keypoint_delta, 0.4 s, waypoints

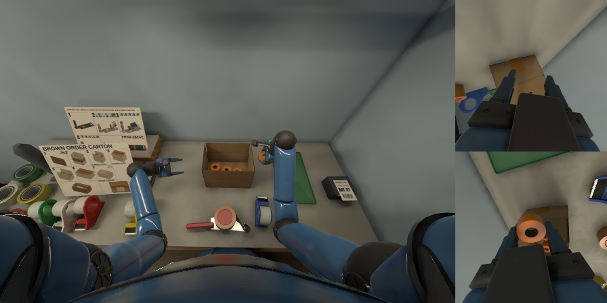R 187 616 447, -9 93 36, -6 35 -93, 57. L -265 719 455, 61 63 48, -14 -51 85, 60. Base. Head 0 52. Camera 844, 0 79 61, 100 0 0

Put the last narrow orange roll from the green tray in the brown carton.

R453489516492504490497497507 L500500500 B500500500
